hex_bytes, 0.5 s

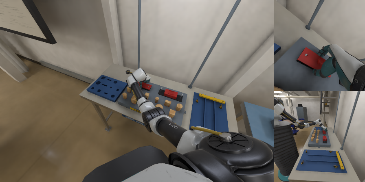R 50 632 625, 0 100 1, 43 -1 90, 51, tips 15 13 124, 24 79 126, 6 79 125, -10 42 56, -22 42 51. Base. Head -23 49. Camera 672, 0 75 66, 100 0 0

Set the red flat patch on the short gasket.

8058008688008008009F1800800800800800800800800800800800800800800800800800800800800
